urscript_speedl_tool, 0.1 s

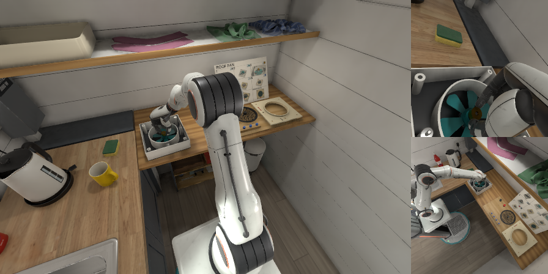R -240 657 658, 0 100 -1, -91 0 41, 12, tips 20 44 176, 22 92 177, 10 63 99, -14 58 89, -31 58 80. Camera 725, 0 73 69, 100 0 0

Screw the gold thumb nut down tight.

speedl(in_tool([0.000, 0.000, 0.000, 0.00, 0.00, 0.00]), a=5)
rq_move(232)
set_thumb([-0.061, 0.027, 0.001])
set_index([0.065, -0.024, 0.000])
set_middle([0.000, 0.000, 0.000])
set_ring([0.000, 0.000, 0.000])
set_little([0.000, 0.000, 0.000])
